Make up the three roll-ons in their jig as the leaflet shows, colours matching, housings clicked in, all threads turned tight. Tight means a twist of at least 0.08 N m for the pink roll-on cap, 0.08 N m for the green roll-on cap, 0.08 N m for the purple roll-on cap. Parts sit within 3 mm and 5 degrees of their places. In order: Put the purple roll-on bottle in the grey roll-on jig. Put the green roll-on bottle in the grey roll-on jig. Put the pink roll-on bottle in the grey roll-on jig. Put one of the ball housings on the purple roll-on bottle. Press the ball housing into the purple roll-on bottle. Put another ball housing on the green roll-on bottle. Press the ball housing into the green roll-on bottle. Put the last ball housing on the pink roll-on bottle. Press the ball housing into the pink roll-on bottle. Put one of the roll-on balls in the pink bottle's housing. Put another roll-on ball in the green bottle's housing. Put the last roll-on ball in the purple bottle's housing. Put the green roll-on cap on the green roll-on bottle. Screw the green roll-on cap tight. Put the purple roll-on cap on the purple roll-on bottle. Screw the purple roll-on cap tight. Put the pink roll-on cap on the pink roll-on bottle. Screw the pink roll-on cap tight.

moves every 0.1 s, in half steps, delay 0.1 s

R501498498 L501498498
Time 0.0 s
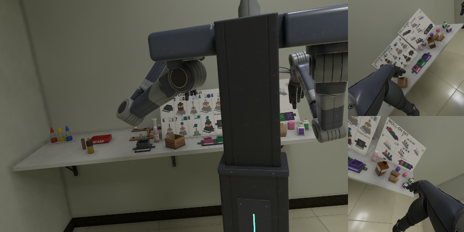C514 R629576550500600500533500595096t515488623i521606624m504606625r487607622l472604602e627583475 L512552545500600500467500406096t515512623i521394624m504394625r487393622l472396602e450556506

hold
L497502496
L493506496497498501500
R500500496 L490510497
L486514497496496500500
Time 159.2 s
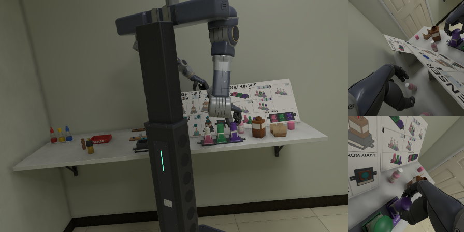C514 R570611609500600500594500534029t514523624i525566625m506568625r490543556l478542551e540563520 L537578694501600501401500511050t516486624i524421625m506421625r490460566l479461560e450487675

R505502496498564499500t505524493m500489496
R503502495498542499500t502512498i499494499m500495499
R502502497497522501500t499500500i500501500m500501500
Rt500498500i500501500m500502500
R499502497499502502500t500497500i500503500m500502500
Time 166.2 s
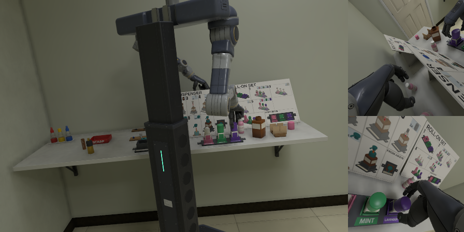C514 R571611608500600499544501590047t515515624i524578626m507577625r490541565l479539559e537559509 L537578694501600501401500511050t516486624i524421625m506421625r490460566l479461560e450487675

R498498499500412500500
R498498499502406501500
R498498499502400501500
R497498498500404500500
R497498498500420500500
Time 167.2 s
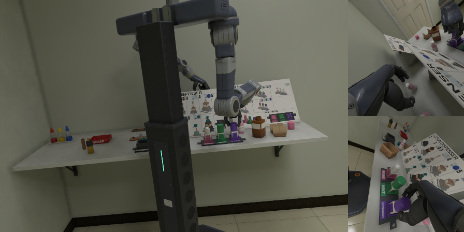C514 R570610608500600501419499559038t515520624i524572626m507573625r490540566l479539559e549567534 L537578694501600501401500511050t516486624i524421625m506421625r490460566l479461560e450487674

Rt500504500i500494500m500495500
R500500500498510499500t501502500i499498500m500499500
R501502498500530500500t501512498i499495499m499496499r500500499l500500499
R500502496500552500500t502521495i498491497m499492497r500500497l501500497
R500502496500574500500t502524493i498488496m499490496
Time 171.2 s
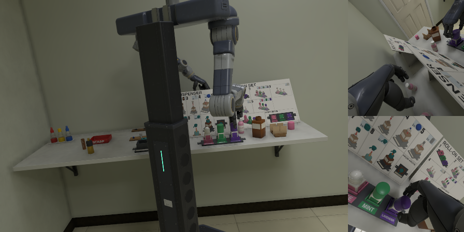C514 R571611607500600499498501600047t515516624i524578626m507578625r491540566l478540559e542561512 L537578694501600501401500511050t516486624i524421625m506421625r490460566l479461560e450487675

R498498499500402500500
R498498499500414500500
R500498500500436500500t500504500i500495500m500496500
R499498497500462500500t500505500m500495500
R500500496500484500500i500494500m500495500
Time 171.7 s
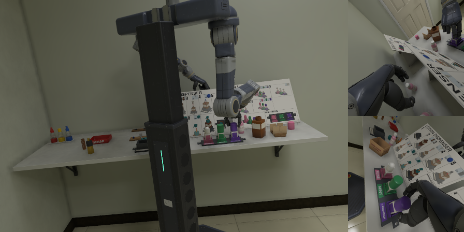C514 R571611608500600500428500569046t515516624i524577626m507577625r491540566l478540559e548566531 L537578694500600501401500511050t516486624i524421625m506421625r490460566l479461560e450487674

Rt500504500i500494500m500495500
Rt500504500i500494500m500495500
Ri500494500m500495500
R500500500500504500500t500499500i500499500m500495500
R500500500500522500500t501513497i499493498m499495498r500500499l501500499
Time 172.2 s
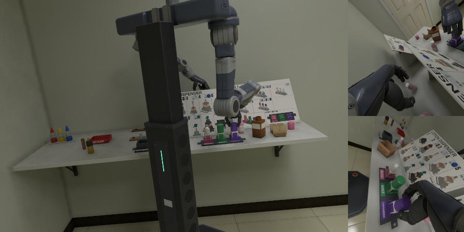C514 R571611608500600500423500564033t515521624i524569626m507569626r491540566l478540559e549566533 L537578694501600501401500511050t516486624i524421625m506421625r490460566l479461560e450487674

R499502497500544500500t502527492i498487496m499490495r500500497l500500498
R500504496500566500500t504538486i498482494m499485493l501500497
R500502496500582500500t504536487r500500497
R500504496500588500500i498481494m499484494r499500497l501501498
R502504497501590498500l500500498
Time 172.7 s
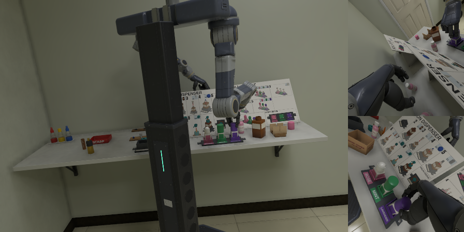C514 R571611608500600499461501592029t515524624i524568625m506568625r491540563l479540557e545564520 L537578694501600501401500511050t516486624i524421625m506421625r490460566l479461560e450487674

R502504497501588498500r500500497l500500498e465478460
R499504497500584500500
R501504498500584500500r500501497l500501498
R502504497500582500500
R502504497498584499500
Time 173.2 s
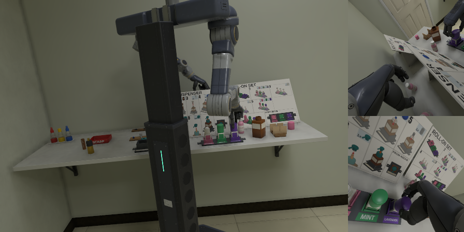C514 R570612608499600499540501592028t515524624i525567625m505567625r490540559l479540554e536559510 L537578694501600501401500511050t516486624i524421625m506421625r490460566l479461560e450487675

R502504497498588499500r500501498l500501498
R502504497499586497500
R502502497499580497500
R504502497500570500500i496481494r499501499
R504504497500560500500
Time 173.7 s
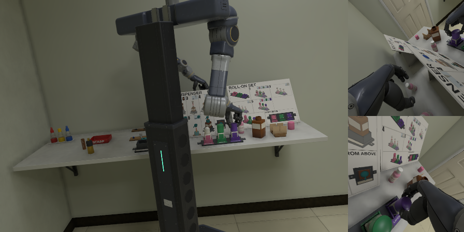C514 R570611608500600500593500537028t513524624i525567625m505568625r490542557l478542551e536562519 L537578694501600501401500511050t516486624i524421625m506421625r490460566l479461560e450487675

R503502495498550499500t508535487r500501499
R503502495497542501500
R503504495497536501500
R504502493498530499500
R502502492498520499500t512535487m500482493
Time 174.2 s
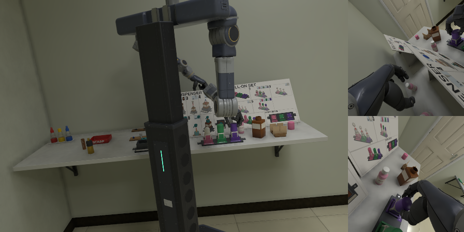C514 R571612608500600501600500493028t510524624i524566625m505569625r490543556l478542551e549566531 L537578694501600501401500511050t516486624i524421625m506421625r490460566l479461560e450487674

hold
hold
Rt514534488i497483494
R504502493499500502500t507517496i498492497m500491497
R504502493499498502500t499500500i499500500m499500500
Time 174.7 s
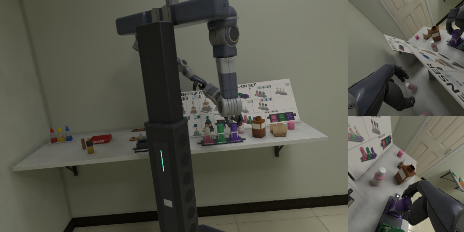C514 R571612608500600500599500485028t509524623i524566625m506569625r490543556l478542551e552567534 L537578694501600501401500511050t516486624i524421625m506421625r490460566l479461560e450487674

R501502494t500499500i500502500m500502500
Rt500498500i500503500m500503500
Rt501497500i500504500m500504500
R502496497t502493500i500510500m500508500r500499502l500499502
R502474497500502500500t504492500i500511500m500507500r500499504l501498503
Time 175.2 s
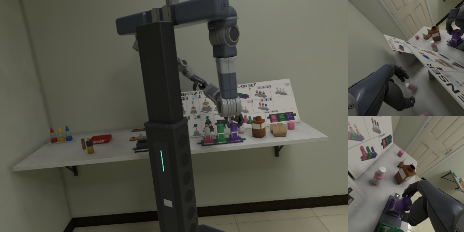C514 R571612608500600500599500486037t509520624i524570625m506573625r490543556l478542551e552567533 L537578694501600501401500511050t516486624i524421625m506421625r490460566l479461560e450487674

R504454497t505495501i500507500r500497505l501498505
R515454502500498500500r500499506l500499503
R531462506498494499500t502498500i499503500m500503500
R559466512498484499500t501498500m500503500r500501503l500500502
R588466519500476500500t501498500m500503500r500500502
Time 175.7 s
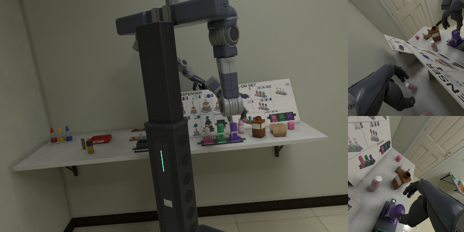C514 R576602609500600499599500489053t514513624i524580625m506580625r490541563l478540556e554567535 L537578694501600501401500511050t516486624i524421625m506421625r490460566l479461560e450487674

R608470523500472500500i500501500r500500502
R619476525500468500500l500500502
R622486524500466500500
R622500524502466501500e548496513
R623514522502466501500l501500501
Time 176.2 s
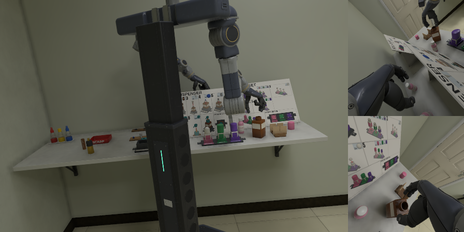C514 R603596616499600498599501515056t515511624i523582625m506582625r490541566l478539559e559567539 L537578694501600501401500511050t516486624i524421625m506421625r490460566l479461560e450487674

R623524522502466501500
R618534522502466501500
R616542521502466501500
R612548521503468499500
R604554519503470499500
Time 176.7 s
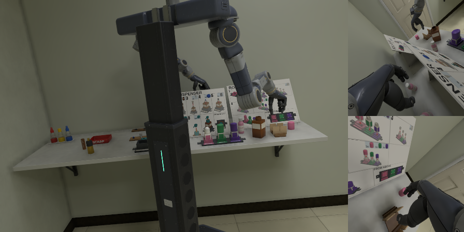C514 R639604624498600498588503548056t515511624i524582625m506582625r490541566l479539560e577563543 L537578694501600501401500511050t516486624i524421625m506421625r490460566l479461560e450487674

R585554515501476498500
R567546512501480498500
R546534507503486499500
R528524504503492499500
R511514501
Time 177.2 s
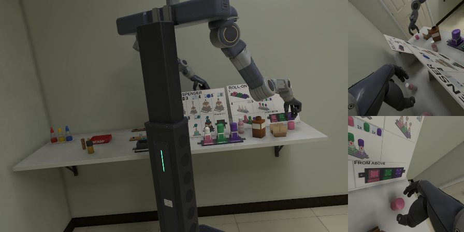C514 R659616628499600499577502564056t515511624i524582625m506582625r490541566l479539560e592555548 L537578694500600501401500511050t516486624i524421625m506421625r490460566l479461560e450487674

hold
hold
hold
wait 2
R497500501
Re507494499
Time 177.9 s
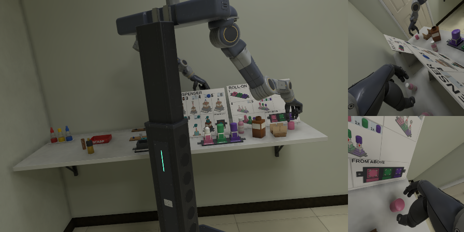C514 R660617628499600499576501565056t515511624i524582625m506582625r490541566l479539560e594554549 L537578694500600501401500511050t516486624i524421625m506421625r490460566l479461560e450487674

hold
R499498497
hold
R499502497
R497516498501498498500
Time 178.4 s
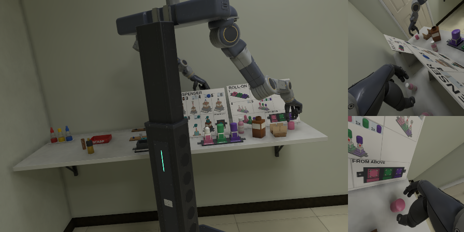C514 R660618628499600499576501565056t515511624i524582625m506582625r490541566l479539560e594554549 L537578694500600501401500511050t516486624i524421625m506421625r490460566l479461560e450487674

R496528500502496497500t500504500i500496500m500496500
R496534500t500505500i500495500m500495500
R498530499t500505500i500495500m500495500
R499516497t500504500i500495500m500495500
R499504497t500504500i500495500m500495500
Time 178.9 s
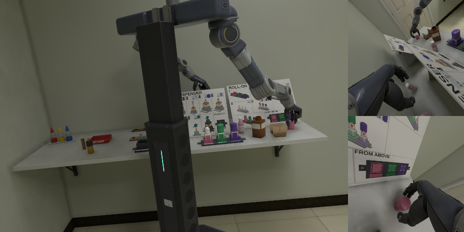C514 R659625628500600500575500566046t515516624i524577625m506577625r490541566l479539560e594554550 L537578694500600501401500511050t516486624i524421625m506421625r490460566l479461560e450487674

Rt500504500i500495500m500495500
Rt500504500i500495500m500495500
Rt500504500i500495500m500495500
Rt500504500i500495500m500495500
Rt500501500i500497500m500495500
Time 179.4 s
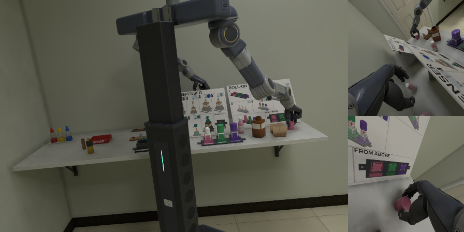C514 R659625628500600500575500566033t515521625i524569626m506569625r490541566l479539560e594554550 L537578694500600501401500511050t516486624i524421625m506421625r490460566l479461560e450487674

Ri500499500m500499500
Rt501510498i500496499m500497498r500500499l500500499
Rt502519496i499492498m500494497r500500497l500500497
R498494499t502524494i499489497m500490496
R497470498500496500500t502522494r500500497l501500497
R490444497500490500500i498488497m500489497r500500497l501501498
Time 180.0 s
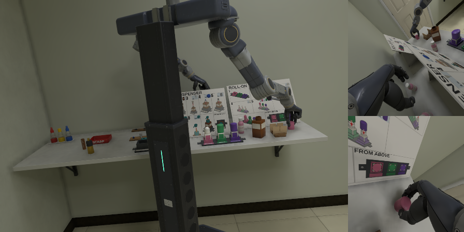C514 R659625628501600500575500566029t515523624i524568626m506567625r490541563l479539557e594554550 L537578694500600501401500511050t516486624i524421625m506421625r490460566l479461560e450487674

R474432497500476500500l501501498
R455432495500460500500r500500497l500500498
R444438494500446500500
R435446494499436502500r499500497l500500498e506498469
R432452494499434502500e510494474
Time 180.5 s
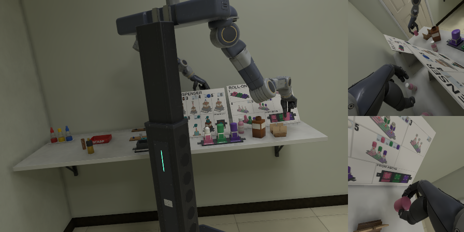C514 R651609628501600500553499585029t515523624i524568626m506567626r491541559l479540554e591556542 L537578694500600501401500511050t516486624i524421625m506421625r490460566l479461560e450487674

R433458493500432500500e512492482
R432462490500432500500r500501499l500501499e514490487
R432466490501432503500
R433468488501434503500
R433470486499434502500r500501499l500501499
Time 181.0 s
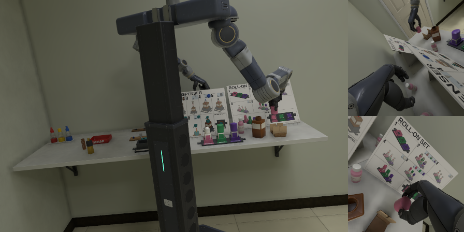C514 R633597626501600501493499600029t515523624i524568626m506567626r490541557l478541552e594555536 L537578694500600501401500511050t516486624i524421625m506421625r490460566l479461560e450487674

R434474484499432502500
R434480484499432502500
R431486485499434502500
R430490486499434502500e524482515
R430496491500434500500e522484519
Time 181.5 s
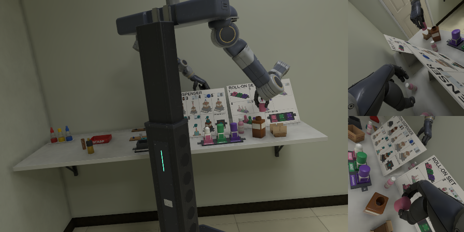C514 R614591622500600501435500576029t515523624i524568626m506567626r490542556l478542551e598552538 L537578694500600501401500511050t516486624i524421625m506421625r490460566l479461560e450487674

R426504493502434497500e516488525
R424508497504434497500
R423510499505434498500
R423510499504434497500
R424506497503434499500
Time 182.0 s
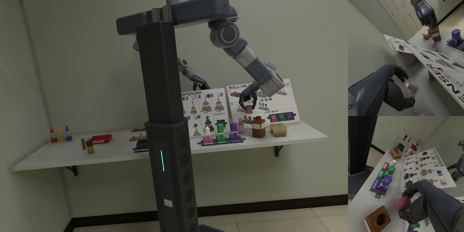C514 R594592621501600504403500522029t515523624i524568626m506567626r490542556l478542551e601549544 L537578694500600501401500511050t516486624i524421625m506421625r490460566l479461560e450487674

R426502493500434500500
R426500489500436500500
R426498484498436499500e505484549
R427496483496434500500e506478556
R430496482496434500500e514464562
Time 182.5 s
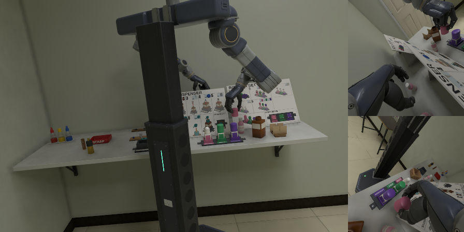C514 R573593619500600505408501460029t515523624i524568626m506567626r490542556l478542551e602546556 L537578694500600501401500511050t516486624i524421625m506421625r490460566l479461560e450487674

R430498482497436498500e517452569
R433500481498436499500e507450575
R433504481498434499500e490460577
R431508480498434499500e474470575
R432510478498436499500e465470576
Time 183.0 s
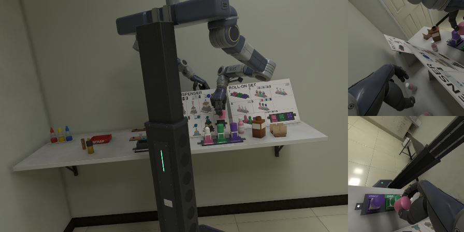C514 R554593614500600501450501413029t515523624i524568626m506567626r490542556l478542551e603535575 L537578694500600501401500511050t516486624i524421625m506421625r490460566l479461560e450487674

R435512480500438500500e457474570
R441514483500442500500e449486559
R450512484500452500500e451496544
R461510488502464501500e459498532
R475508491502476501500
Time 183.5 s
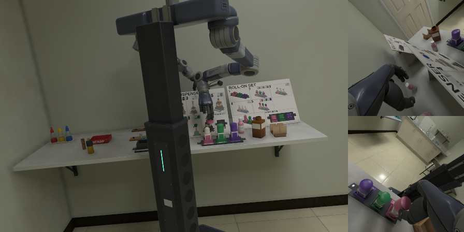C514 R537597610500600500504500400029t515523624i524568626m506567626r490542556l478542551e591530592 L537578694501600501401500511050t516486624i524421625m506421625r490460566l479461560e450487674

R485506494500484500500
R491502495500490500500
R496502495
R497500496
hold
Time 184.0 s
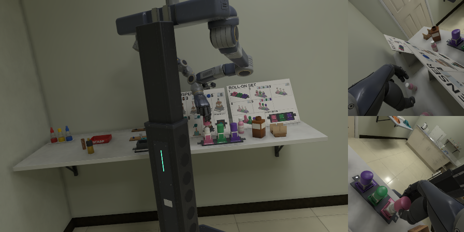C514 R533598609500600501519501402029t515523624i524568626m506567626r490542556l478542551e586530595 L537578694501600501401500511050t516486624i524421625m506421625r490460566l479461560e450487674

hold
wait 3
R504500497500498500500
hold
R502498497
hold
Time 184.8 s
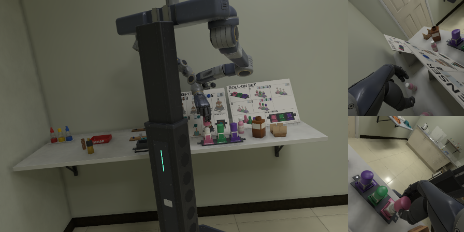C514 R533598608500600501519501402029t515523624i524568626m506567626r490542556l478542551e586530595 L537578694501600501401500511050t516486624i524421625m506421625r490460566l479461560e450487674

hold
R499510497498500499500
R498522499497500496500
R498530499497500496500
R498530499
R499530497
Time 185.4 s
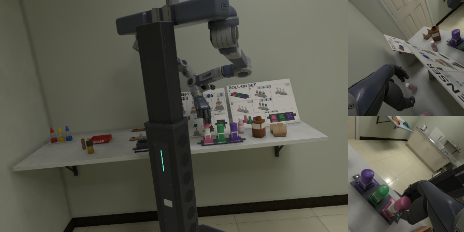C514 R533602609502600499519499402029t515523624i524568626m506567626r490542556l478542551e583532596 L537578694501600501401500511050t516486624i524421625m506421625r490460566l479461560e450487674

R500530496
R500526496
R501520498
R501512498
hold
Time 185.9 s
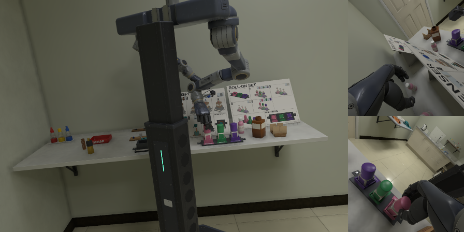C514 R533610609502600499519498402029t515523624i524568626m506567626r490542556l478542551e581534595 L537578694501600501401500511050t516486624i524421625m506421625r490460566l479461560e450487674

hold
R499502497499522502500t501524493i498487496m500489495r500501499e510502494
R499502497499546502500
R499502497502566501500
R499502497502582501500
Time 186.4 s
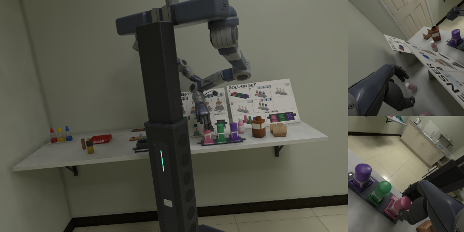C514 R533610609501600498503498400029t515523624i524567625m506567625r490543556l478542551e583535593 L537578694501600501401500511050t516486624i524421625m506421625r490460566l479461560e450487674

R498502499500590500500e545528436
R498502499500590500500
R500502500500590500500
R500502500502592501500e533536404
R500502500502592501500
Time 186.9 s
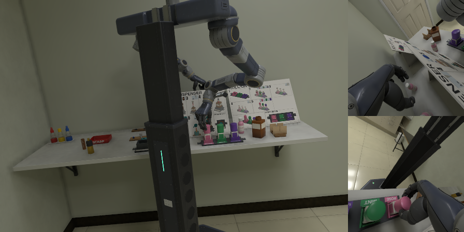C514 R533610609500600498430499429029t514523624i524567625m507567625r490543556l478542551e595544574 L537578694501600501401500511050t516486624i524421625m506421625r490460566l479461560e450487674

R501502498499592502500
R501502498499592502500e494534387
R503502499500592500500t503525493
R503502499501590498500
R502502501502588501500
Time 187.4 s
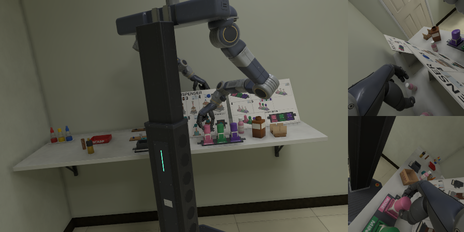C514 R533611609498600499400498507029t514523624i524567625m507567625r490543556l478542551e596553544 L537578694501600501401500511050t516486624i524421625m506421625r490460566l479461560e450487674

R500502500502574501500
R500502500500556500500t503519495i499490497m499491497
R500500500500534500500t501506499i500497499m500497499
R500500500502516501500t500499500i500501500m500501500
Rt499498500i499502500m500502500
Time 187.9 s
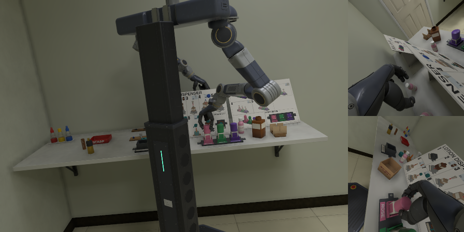C514 R533611609498600501421498562030t515523624i524567625m506567625r490543556l478542551e590556526 L537578694501600501401500511050t516486624i524421625m506421625r490460566l479461560e450487674

R501500498500502500500t500498500i499503500m500503500
Rt500497500i500504500m500504500
Rt500494500i500509500m500508500r500498504l501498502
Rt501496500i500507500m500507500r500499503l501497504
Rr500498507l500499504
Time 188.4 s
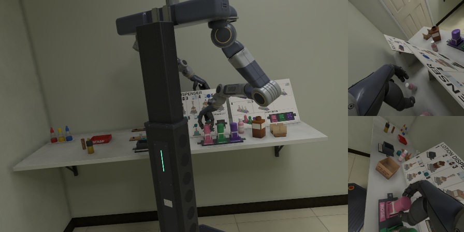C514 R533611610498600501423498564040t514518624i524573625m506573625r490542556l478541551e590555526 L537578694501600501401500511050t516486624i524421625m506421625r490460566l479461560e450487674

R499500497500498500500r500499504l500499503
R499500497500480500500
R499500497500456500500r500500502l500500502
R499500497501428498500l500500502
R499500497501406498500r500500502
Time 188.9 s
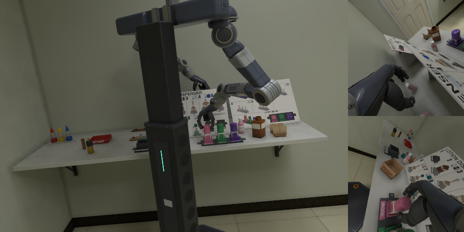C514 R533611609498600500413498550047t515516624i524578625m506577625r490540563l478539556e592555530 L537578694501600501401500511050t516486624i524421625m506421625r490460566l479461560e450487674

R498498499500394500500r500500502l501500502
R496498500500392500500r500500502
R495496497502392501500
R494496494502392501500l500500501
R497498494503394499500e473456620
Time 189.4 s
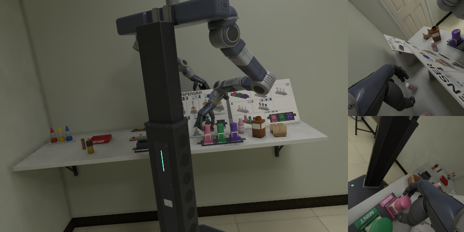C514 R533611609499600499410499457047t515515624i524578625m506577625r490540566l479539559e597548562 L537578694500600501401500511050t516486624i524421625m506421625r490460566l479461560e450487674

R498500495503394499500
R500500496501392498500
R502498497501394498500e447462583
R502498497502410501500
R503500495502430501500t500503500i500498500m500498500
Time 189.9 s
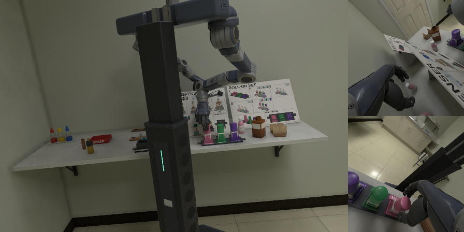C514 R533610609500600500489500401047t515516624i524578625m506577625r490540566l479539560e586537590 L537578694500600501401500511050t516486624i524421625m506421625r490460566l479461560e450487674

R503500495500458500500t500505500i500495500m500495500
R502500497500482500500t500505500
R501500498t500504500i500495500m500496500
Rt500504500i500495500m500496500
Rt500504500i500495500m500496500
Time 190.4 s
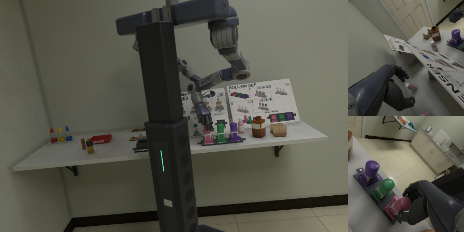C514 R533610609500600500525500403037t515520624i524573625m506572625r490540566l479539560e581534595 L537578694501600501401500511050t516486624i524421625m506421625r490460566l479461560e450487674

Rt500504500i500495500m500496500
R500500496500516500500t500499500i499500500m500498500
R500500496500538500500t500508498i499497499m500497499r500500499l500500499e518506485
R501500498500562500500t501518496i499493498m500494498r500500497l500500497
R501502498500580500500t503526492i499488497m499490496l501500497
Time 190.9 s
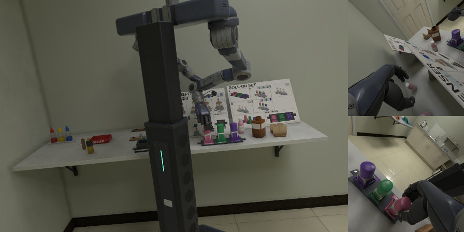C514 R533610609500600500512500401033t515521625i523569625m506569625r490540566l479539559e583535593 L537578694501600501401501511050t516486624i524421625m506421625r490460566l479461560e450487674

R500502496500588500500t503524493r500500497e546528438
R500500496500590500500t503524493i499487497m500488496r500500497l501501498
R499500497502588501500l500500498
R499502497502588501500r500500497l500500498e532534410
R499502497500590500500t504524493r500500497l500500498
